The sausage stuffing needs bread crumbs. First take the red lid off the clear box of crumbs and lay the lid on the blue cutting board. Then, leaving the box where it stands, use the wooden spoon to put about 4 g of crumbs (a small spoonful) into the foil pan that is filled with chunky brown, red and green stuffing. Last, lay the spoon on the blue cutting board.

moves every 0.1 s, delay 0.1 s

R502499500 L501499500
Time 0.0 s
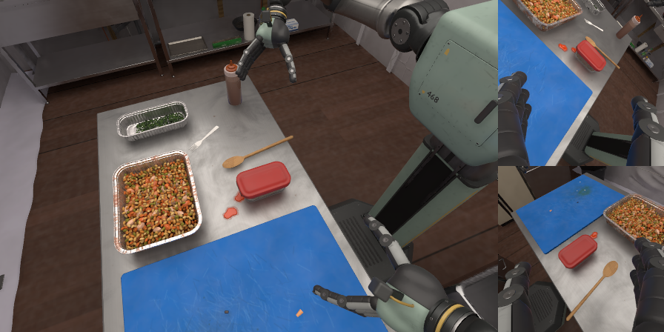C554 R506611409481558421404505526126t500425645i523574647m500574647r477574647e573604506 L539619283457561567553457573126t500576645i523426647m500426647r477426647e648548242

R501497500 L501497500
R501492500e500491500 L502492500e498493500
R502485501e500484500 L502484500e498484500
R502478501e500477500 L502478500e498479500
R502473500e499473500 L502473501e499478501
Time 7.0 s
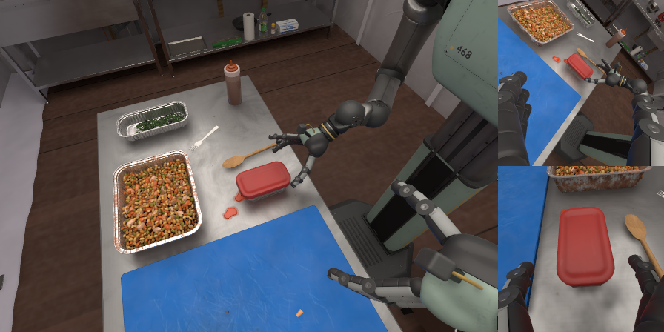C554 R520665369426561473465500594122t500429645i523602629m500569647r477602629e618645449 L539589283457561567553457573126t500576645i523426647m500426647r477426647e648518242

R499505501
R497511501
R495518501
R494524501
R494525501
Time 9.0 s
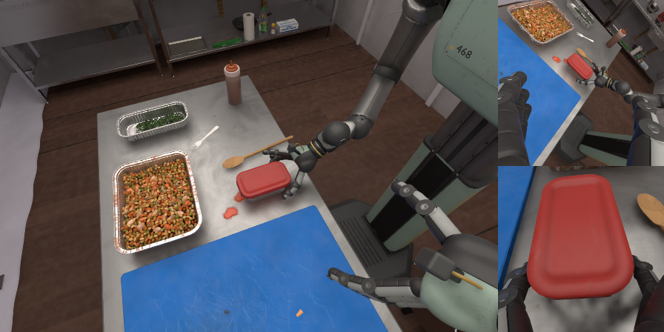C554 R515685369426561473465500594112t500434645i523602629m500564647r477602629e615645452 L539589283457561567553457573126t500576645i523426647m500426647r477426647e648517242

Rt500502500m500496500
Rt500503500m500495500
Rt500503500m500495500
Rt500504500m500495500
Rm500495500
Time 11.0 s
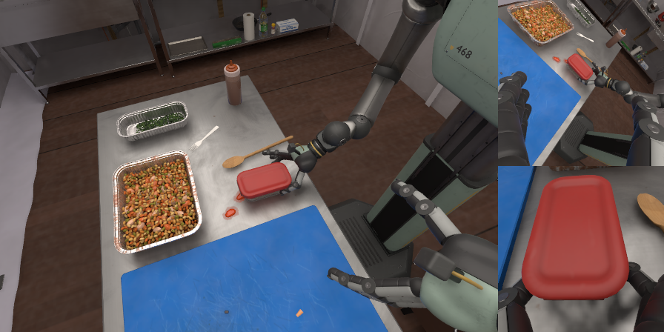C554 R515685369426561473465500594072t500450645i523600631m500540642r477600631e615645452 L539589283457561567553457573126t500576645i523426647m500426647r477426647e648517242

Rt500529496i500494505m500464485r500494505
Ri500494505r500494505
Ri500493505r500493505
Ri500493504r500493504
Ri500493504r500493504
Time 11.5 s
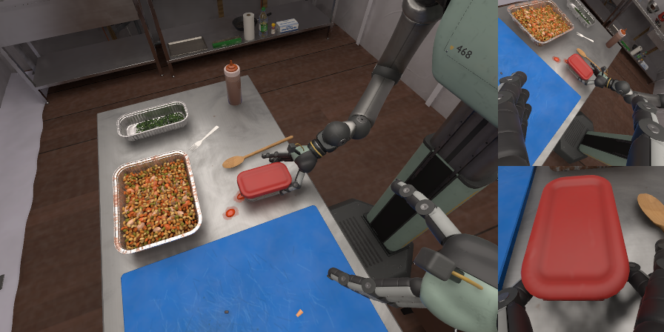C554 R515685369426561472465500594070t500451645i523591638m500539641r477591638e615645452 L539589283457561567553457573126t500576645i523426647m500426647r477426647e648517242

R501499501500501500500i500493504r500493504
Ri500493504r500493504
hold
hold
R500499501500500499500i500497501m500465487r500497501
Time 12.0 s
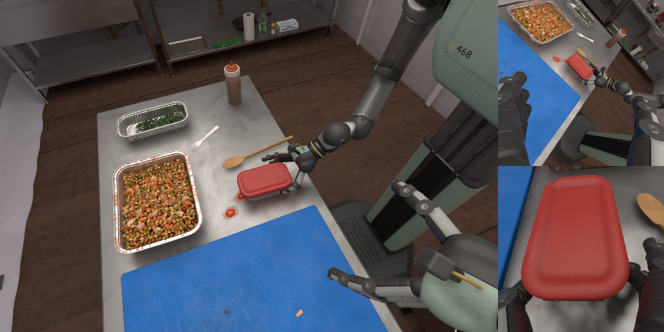C554 R515685369426562473466500594070t500451645i523581644m500539641r477581644e615645451 L539589283457561567553457573126t500576645i523426647m500426647r477426647e648517242

R500499501501500497500
R500499501502500495500
R500499501503500493500i500499501m500464487r500499501
R500499501503500492500
R499499501503500492500
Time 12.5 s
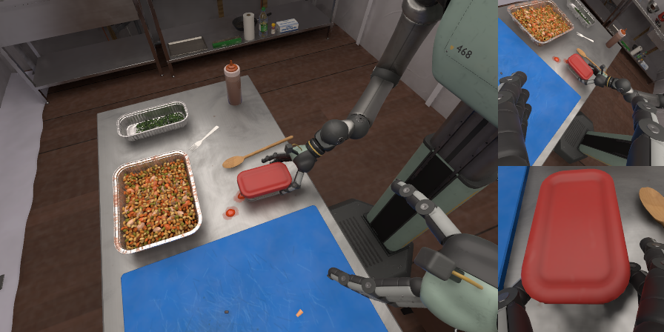C554 R515685369431568475466500594070t500451645i523579645m500539641r477579645e614646449 L539589283457561567553457573126t500576645i523426647m500426647r477426647e648517242

R500499501503500492500
R500499501503500492500
R500499501503499492500e488502493
R500499501503499492500
R499499501503500492500
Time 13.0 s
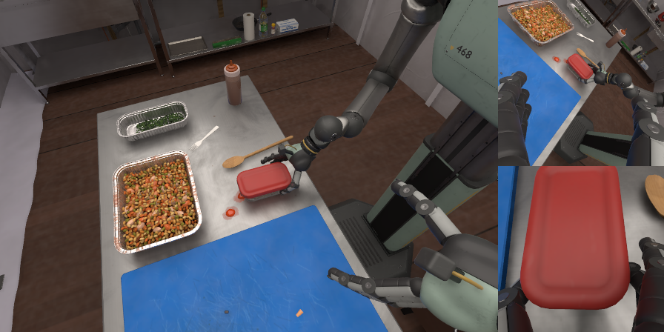C554 R515684369442578479465500594070t500451645i523578646m500539641r477578646e609647445 L539589283457561567553457573126t500576645i523426647m500426647r477426647e648517242

R499500500503500492500
R500500501503500493500
R500500501502500494500
hold
R500500501501500498500
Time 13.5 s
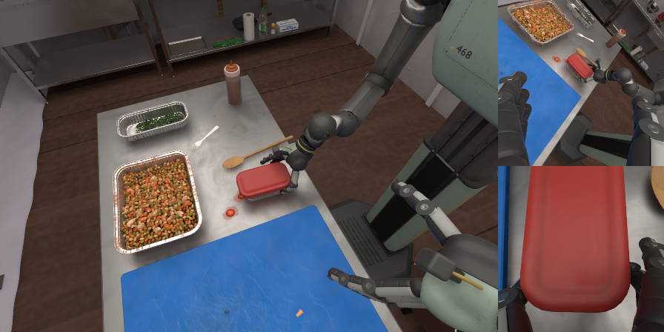C554 R514684368450585481465500594070t500451645i523578646m500539641r477578646e605647442 L539589283457561567553457573126t500576645i523426647m500426647r477426647e648518242

hold
hold
hold
Ri500501499m500465489r500501499
hold
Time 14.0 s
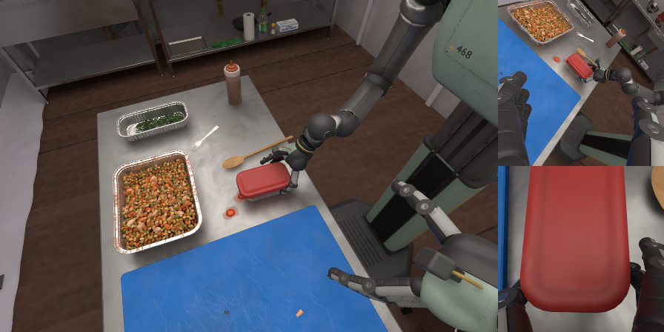C554 R514684368451585482465500594070t500451645i523578646m500539641r477578646e604647442 L540589283457561567553457573126t500576645i523426647m500426647r477426647e648518242

hold
Ri500499500r500499500
hold
hold
Rt500514499m500481496
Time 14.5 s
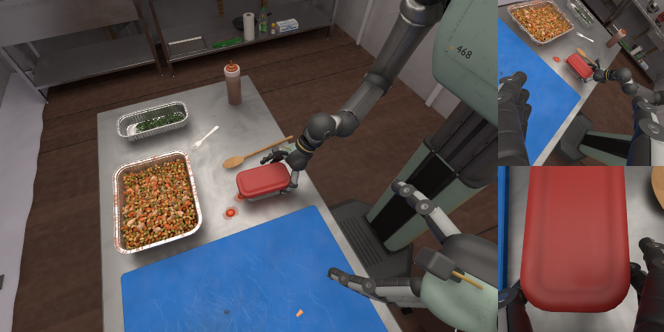C554 R514684368451585482465500594070t500451645i523577645m500539641r477577645e604647442 L539589283457561567553457573126t500576645i523426647m500426647r477426647e648518242

Rt500499500i500501500m500499500r500501500
Rm500500501
Rm500500502
Rt500500501m500500503
Rt500499500m500500503
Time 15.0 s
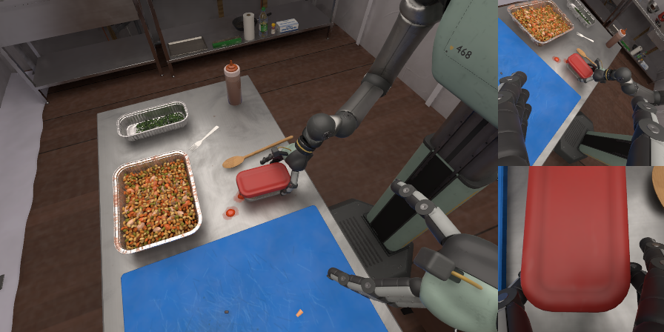C554 R514685368451586482465500594075t500449645i523578645m500542642r477578645e604647441 L539589283457561567553457573126t500576645i523426647m500426647r477426647e648518242

Rt500495501i500502499m500504505r500502499
Rt500488500i500513493m500513504r500513493
Rt500483500i500514492m500518502r500514492
Rt500484500i500514492m500517500r500514492
Rt500488500i500512492m500514499r500512492
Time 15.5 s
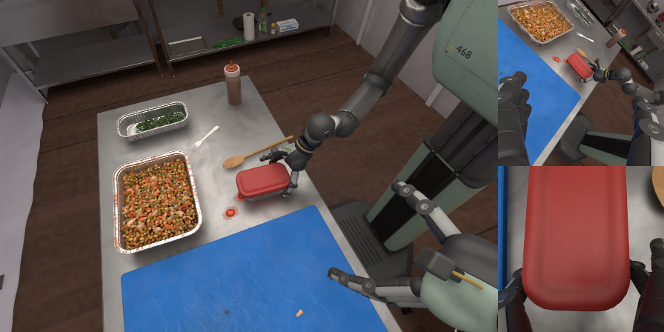C554 R514684368451586482465500594102t500436646i523590639m500556648r477590639e604647441 L539589283457561567553457573126t500576645i523426647m500426647r477426647e648518242

Rt500491499i500510492r500510492
Rt500496499
Rt500499500i500504496r500504496
Rt500501500
Rt500502500
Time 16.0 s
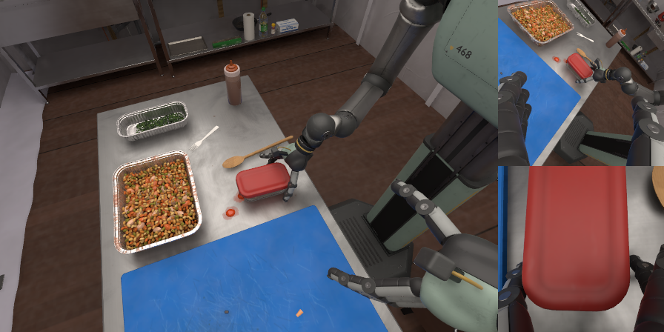C554 R514684368451586482465500594123t500426645i523598633m500567647r477598633e604647441 L539589283457561567553457573126t500576645i523426647m500426647r477426647e648518242

Rt500503500
Rt500503500
hold
hold
Rt500501500
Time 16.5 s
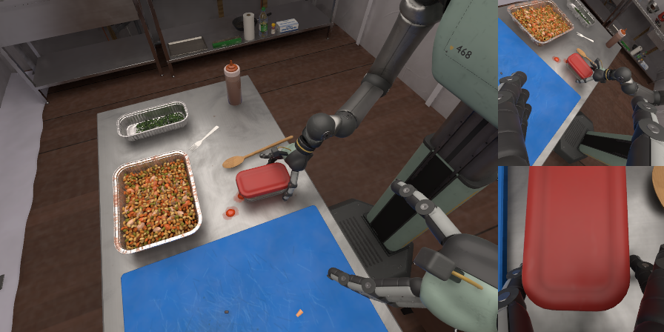C554 R514684368452586482465500594119t500430645i523598633m500567647r477598633e604647441 L539589283457561567553457573126t500576645i523426647m500426647r477426647e648518242

hold
hold
hold
hold
R500498501
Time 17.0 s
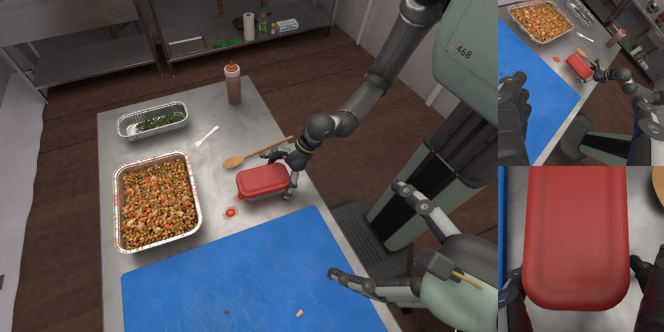C554 R514684368452586482465500594118t500431645i523598633m500567647r477598633e604647441 L539589283457561567553457573126t500576645i523426647m500426647r477426647e648518242

R499495501
R498491501499500501500
R496487499499500502500
R494484498499500503500
R490485497498500504500
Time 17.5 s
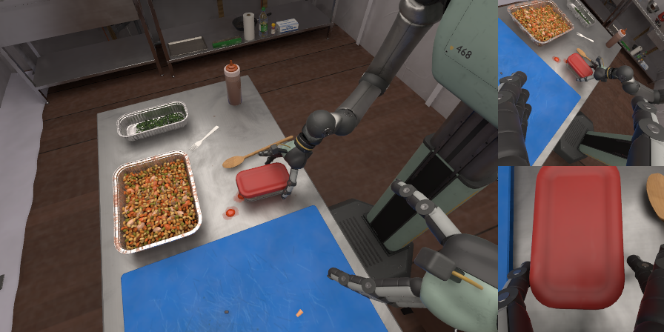C554 R513680368450584482465500594118t500431645i523598633m500567647r477598633e602647442 L540589283457561567553457573126t500576645i523426647m500426647r477426647e648518242

R487489496498500505500
R485493495498500506500
R484495495498500506500
R487496496498500505500
R491497497498500504500
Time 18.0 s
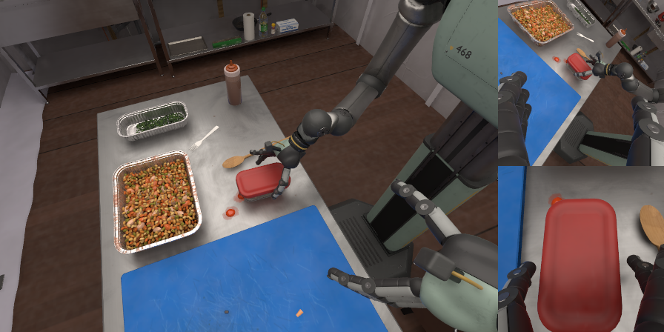C554 R505676365442579479465500594118t500431645i523598633m500567647r477598633e599647440 L539589283457561567553457573126t500576645i523426647m500426647r477426647e648518242

R495498500
R499499501499500501500
hold
hold
hold
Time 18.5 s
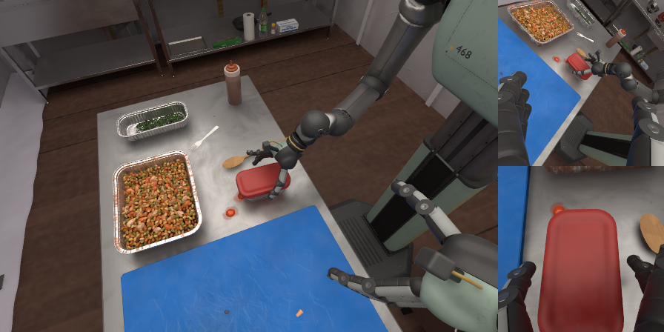C554 R503675364440577478465500594118t500431645i523598633m500567647r477598633e600648438 L539589283457561567553457573126t500576645i523426647m500426647r477426647e648518242

Rt500503500m500497500
Rt500504500m500496500
Rt500504500m500496500
Rt500503500m500496500
Rt500503500m500496500
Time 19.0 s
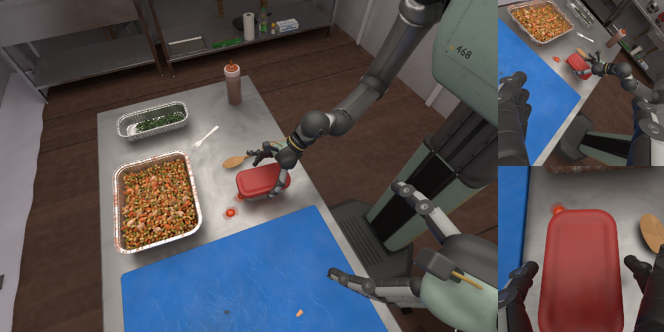C554 R503675364440577478465500594110t500435645i523598633m500563647r477598633e600648438 L539589283457561567553457573126t500576645i523426647m500426647r477426647e648518242

Rm500496500
Rt500503500m500496500
Rm500496500
Rt500503500m500496500
Rt500503500m500496500
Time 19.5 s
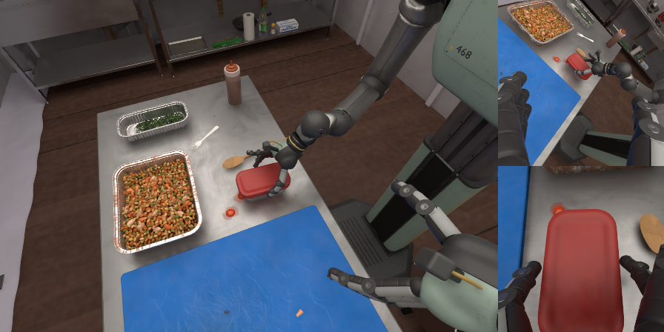C554 R503675364440577478465500594100t500439646i523598633m500557647r477598633e600648438 L539589283457561567553457573126t500576645i523426647m500426647r477426647e648518242

Rt500503500m500496500
Rt500503499m500496500
Rt500503499m500501500
Rt500504500i500504497m500491500r500504497
Rt500511501i500501499m500480500r500501499
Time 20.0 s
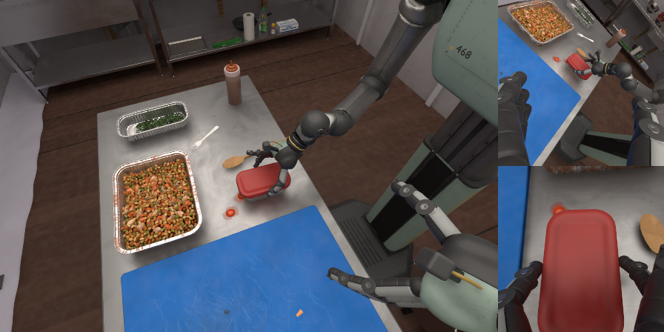C554 R503675364440577478465500594096t500442645i523598633m500555647r477598633e600648438 L539589283457561567553457573126t500576645i523426647m500426647r477426647e648518242

Rt500516501i500497502m500470498r500497502
Rt500517501i500493505m500473499r500493505
Rt500520500i500494505m500472498r500494505
Ri500493505r500493505
Ri500493504r500493504
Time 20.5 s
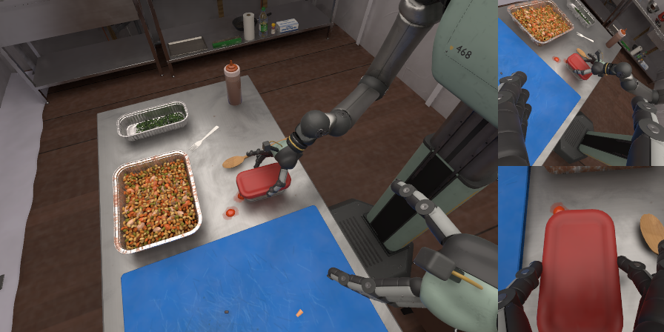C554 R503675364440577478465500594092t500442645i523594636m500552647r477594636e600648438 L539589283457561567553457573126t500576645i523426647m500426647r477426647e648518242

Ri500494504r500494504
Ri500494504r500494504
Ri500493504r500493504
R500496501i500496502r500496502
R500493501
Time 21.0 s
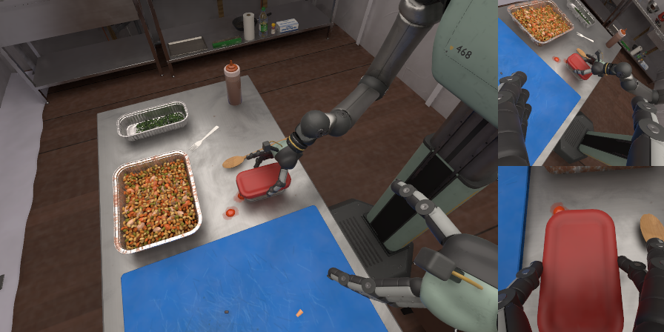C554 R503675364440577478465500594092t500443645i523583643m500552647r477583643e600648438 L539589283457561567553457573126t500576645i523426647m500426647r477426647e648518242

R501488501i500498501r500498501
R501485501
R501485502
R501488502
R501494501
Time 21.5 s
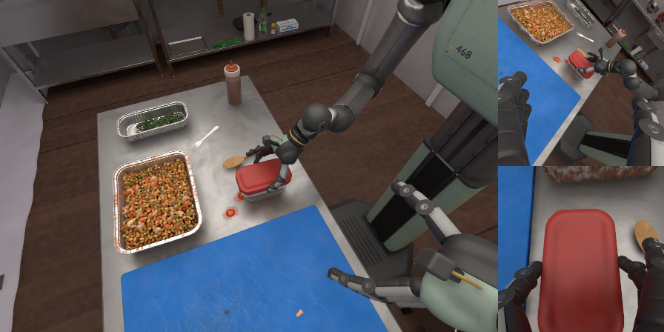C554 R503668364440577477465500594092t500443645i523581644m500552647r477581644e596647440 L539589283457561567553457573126t500576645i523426647m500426647r477426647e648518242

hold
hold
hold
hold
hold
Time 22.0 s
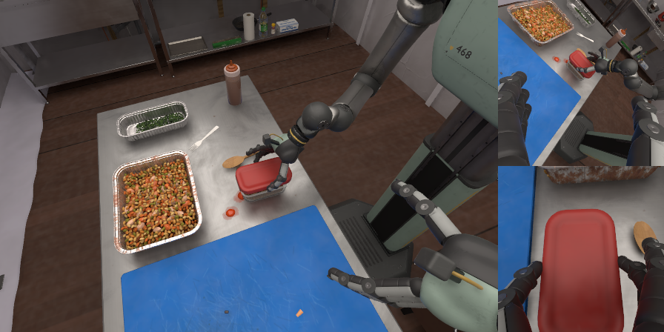C554 R503668364440577478465500594092t500443645i523581644m500552647r477581644e594647440 L539589283457561567553457573126t500576645i523426647m500426647r477426647e648518242

hold
hold
hold
hold
hold
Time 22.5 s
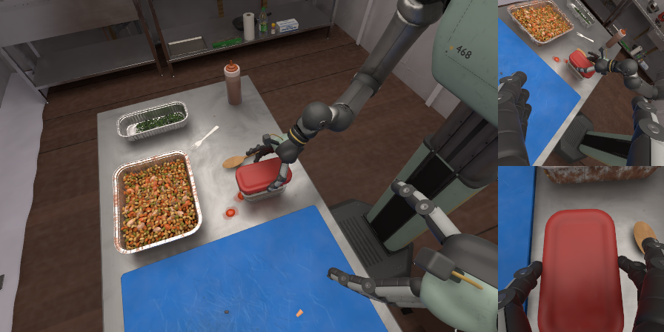C554 R503668364440577478465500594092t500443645i523581644m500552647r477581644e594647440 L539589283457561567553457573126t500576645i523426647m500426647r477426647e648518242

hold
hold
hold
hold
R503497496
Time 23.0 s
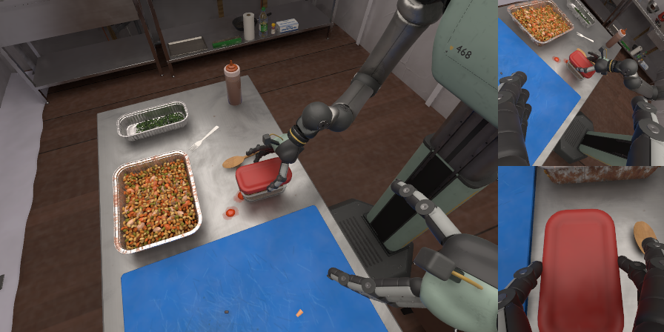C554 R503668364440577478465500594092t500443645i523581644m500552647r477581644e594647440 L539589283457561567553457573126t500576645i523426647m500426647r477426647e648518242

R506494489
R510493479
R514493471500499500500
R517496464500496500500
R519500461500495500500
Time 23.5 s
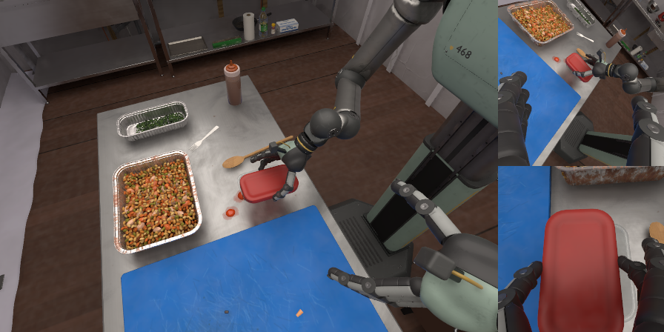C554 R507665353440576477464500593092t500443645i523581644m500552647r477581644e580643441 L539589283457561567553457573126t500576645i523426647m500426647r477426647e648518242

R521502458500494500500
R521502457500493500500
R521503456500492499500e504502469
R520503457500493500500e507502470
R520503458499493500500e511503468
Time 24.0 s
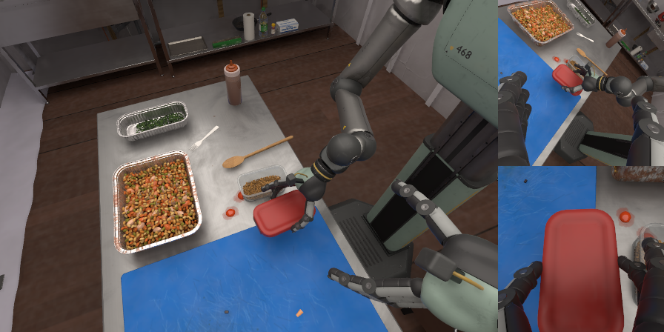C554 R517667329443577471453499588092t500443645i523581644m500552647r477581644e573641428 L540589283457561567553457573126t500576645i523426647m500426647r477426647e648517242

R521504458499493500500
R519506460500493500500
R518507462500494500500
R516512468499496500500
R513517475499498500500
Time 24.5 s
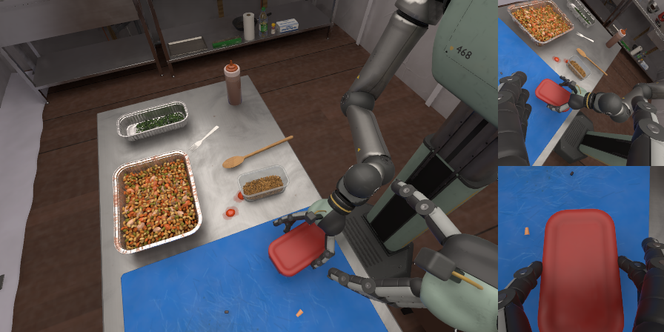C554 R526671306447577464443499582092t500443645i523581644m500552647r477581644e579642410 L539589283457561567553457573126t500576645i523426647m500426647r477426647e648517242

R510520482
R506518488
R504514495e506500496
R502511499
R500506501
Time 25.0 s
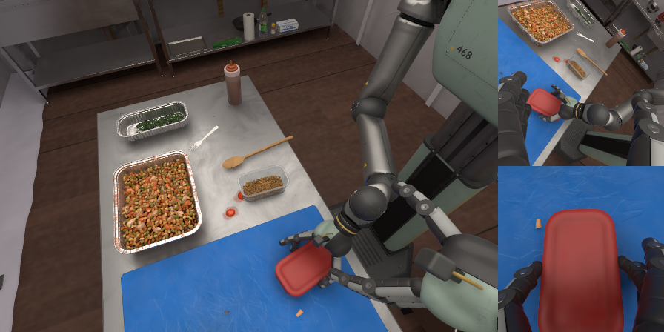C554 R530681298447577463442500582092t500443645i523581644m500552647r477581644e585642403 L539589283457561567553457573126t500576645i523426647m500426647r477426647e648517242

R501503501
hold
hold
Rt500515501m500479499
Rt500505501m500493501
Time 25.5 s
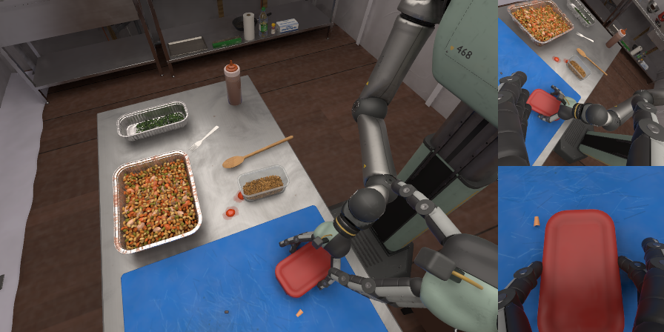C554 R530683298447577463442500582092t500443645i523581644m500552647r477581644e586642403 L539589283457561567553457573126t500576645i523426647m500426647r477426647e648517242

R500499502t500499500m500501500
hold
Rt500499500
Rm500501500
Rt500497500m500502500
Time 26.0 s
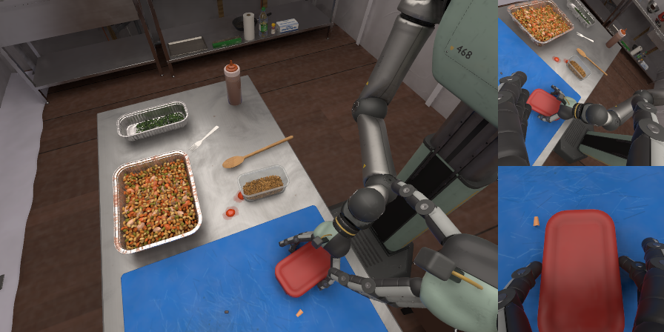C554 R530683298447577463442500582096t500441644i523581644m500555647r477581644e586642403 L539589283457561567553457573126t500576645i523426647m500426647r477426647e648517242

Rt500492501i500507496m500509500r500507496
Rt500488501i500513492m500512500r500513492
Rt500491500i500517489r500517489
hold
Rt500500499i500510492r500510492
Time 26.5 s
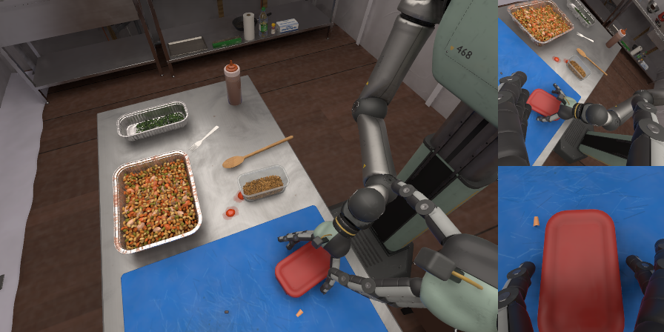C554 R530683298447577463442500582119t500430645i523595636m500566647r477595636e586642403 L539589283457561567553457573126t500576645i523426647m500426647r477426647e648517242

Rt500501500
hold
Ri500504496r500504496
hold
hold
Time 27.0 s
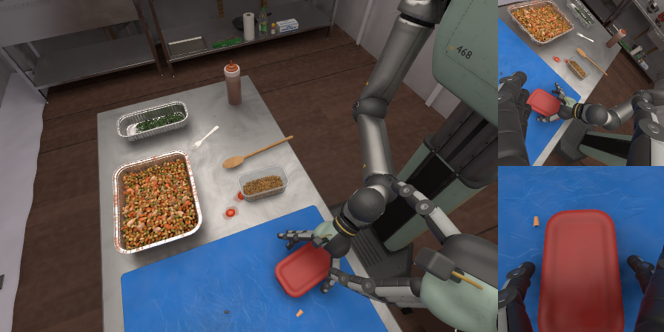C554 R530683298447577463442500582119t500430645i523600632m500567647r477600632e586642403 L539589283457561567553457573126t500576645i523426647m500426647r477426647e648517242

R502495502
R503489502
R504480504
R505473505
R506475505
